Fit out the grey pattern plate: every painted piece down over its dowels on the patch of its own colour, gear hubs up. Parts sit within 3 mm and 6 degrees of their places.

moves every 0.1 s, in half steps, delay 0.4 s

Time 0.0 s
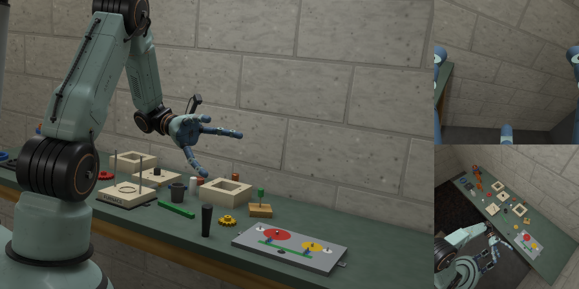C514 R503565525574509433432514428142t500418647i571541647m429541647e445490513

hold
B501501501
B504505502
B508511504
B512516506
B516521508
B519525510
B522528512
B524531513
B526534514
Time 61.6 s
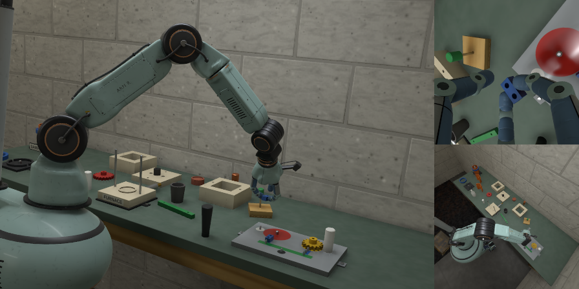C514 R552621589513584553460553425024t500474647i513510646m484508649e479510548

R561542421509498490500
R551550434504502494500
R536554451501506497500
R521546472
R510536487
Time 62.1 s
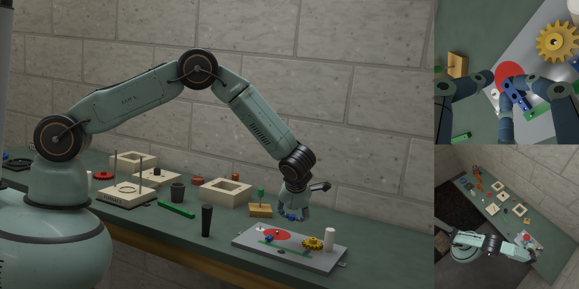C514 R569628566516577562468564430024t500474647i513510646m484508649e492527532

R503520497500502500500
hold
hold
R498502501499500503500
R496506500500498504500
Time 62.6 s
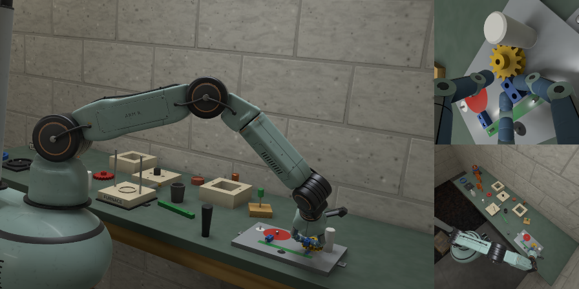C514 R576640557519575563468565432024t500474647i513510646m484508649e496538528

R496508500
R497510499
R500508500
R501508502
R501512502
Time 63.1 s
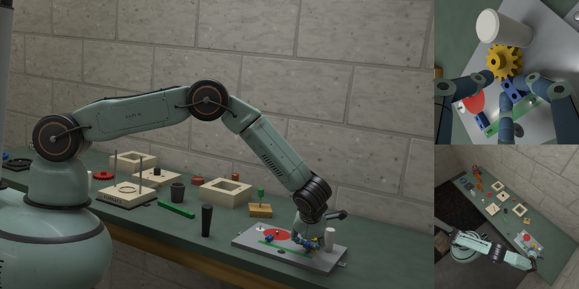C514 R576641557517576563467565431024t500474647i513510646m484508649e497539528

R501514502
R502512499
R500510500
R500508500
Ri502498502
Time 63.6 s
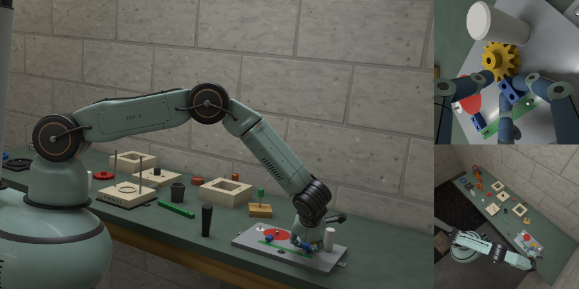C514 R576644557517576563467565431024t500474647i513509646m484508649e497541528

Ri505497504
Ri507496504
Ri508498504
Ri506502502m502500500
Ri503506500m503500500
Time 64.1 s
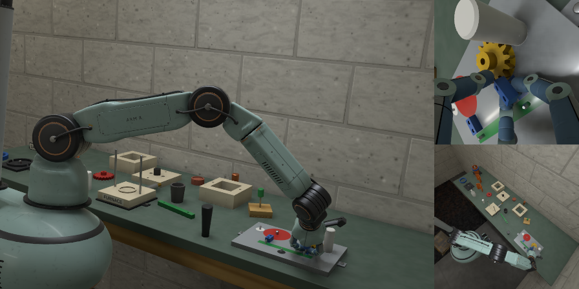C514 R576645557517576563467565431020t500474647i512507646m487507648e498542528

Ri508506501m499500500
Ri511508501m499500500
Ri514508502
Ri516509503
Ri513508504
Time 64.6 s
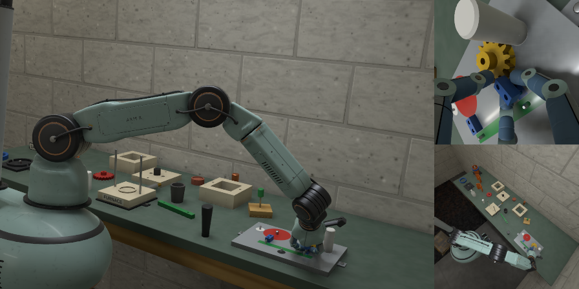C514 R576645557517576563467565431022t500474647i517505647m489507648e498542528

Ri507506504
Ri500504503
Ri494503503
Ri491504502
Ri491505502
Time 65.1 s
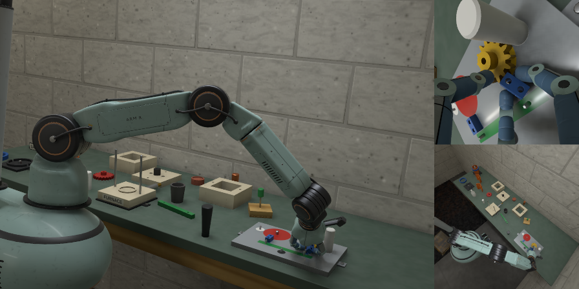C514 R575645557517576563467565431028t500474647i525506648m488507648e498542528

Ri493507501
Ri499509501
Ri506510500
Ri506508499
Ri507506499
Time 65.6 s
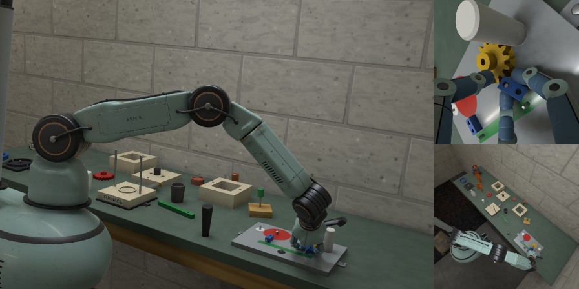C514 R576645557517576563467565431022t500474647i516504649m488507648e498542527

Ri511505500
Ri515504503
Ri516503504
Ri508500504
Ri500499503
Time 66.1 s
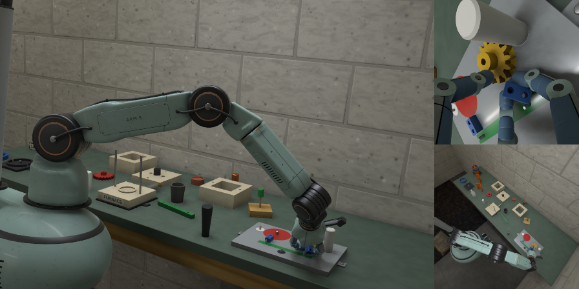C514 R576645557517576563467565431023t500474647i518507646m488507648e498542528

Ri492500502
Ri488503501
Ri485506501
Ri488510500
Ri496512500
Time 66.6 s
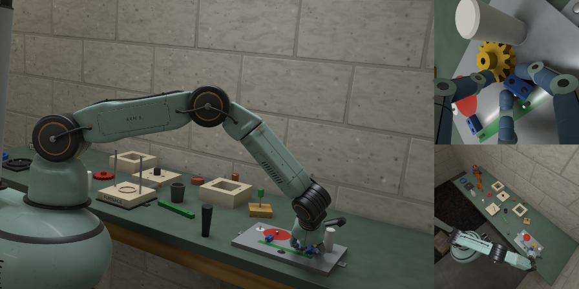C514 R576645556517576563467565431027t500474647i525503649m488507648e498542527

Ri506512500
Ri508506499
Ri511501500
Rt500504500i511501501m496503499
R500500500t500499500i510506501m490506499
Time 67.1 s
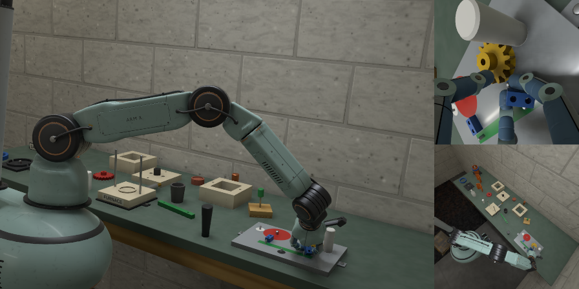C514 R576645557517576563467565431019t500474647i511507647m488507648e498542528

R501498502t500499500i508509501
R503496503i507509501
R504496505i506508502
R504496505i505507502
R504496505
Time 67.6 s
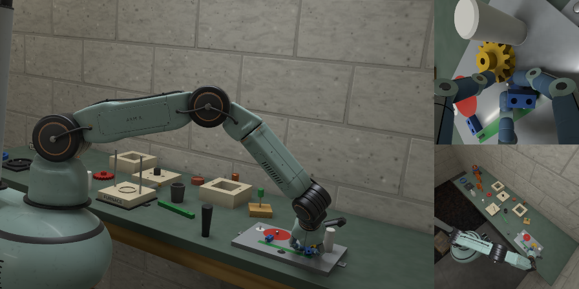C514 R576645557517576563467565431031t500475647i521509645m481511647e498542528

R502494506
R502492506
R502488504i501501501
R503484501i497497500
R502480499499496498500i496496499
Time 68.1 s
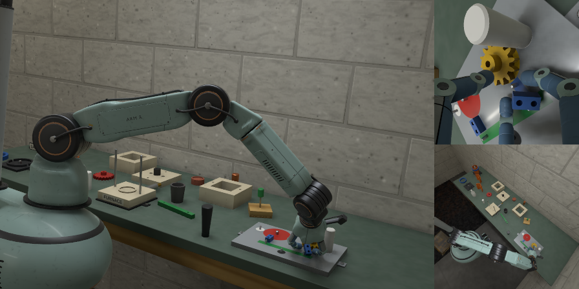C514 R576643558517576563467565431038t500474647i525516647m478513647e497541528

R499480498499490498500
R500480494499482498500
R499484492497474497500
R497488488496468495500
R497492488498464494500
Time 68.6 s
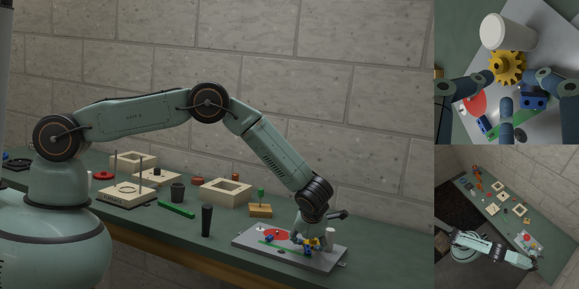C514 R577639559516576563469565430037t500474647i523514647m478513647e497539528

R498496486498464494500
R496498484498464494500
R497500486498468496500
R497502488497476497500
R497502493497486499500
